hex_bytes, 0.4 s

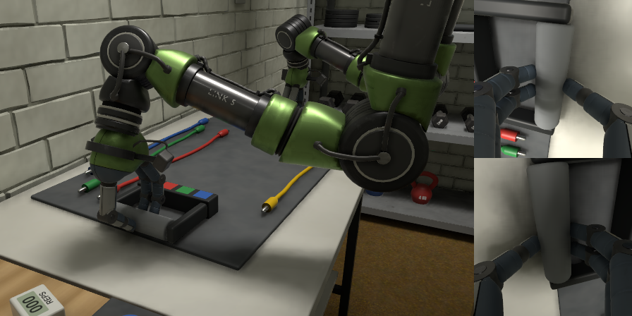R 159 318 1145, -11 98 -19, -47 -22 -85, 26, tips 0 -20 144, 12 24 146, -12 24 146. L -151 313 559, 10 98 19, -47 22 -85, 25, tips 0 18 142, 12 -24 146, -12 -24 146. Base. Camera 349, 0 36 93, 100 -1 0

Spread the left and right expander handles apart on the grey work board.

800800800800800800E8A800800800800800800800800800800802808800800800EB4800800800800800800800800800800800800
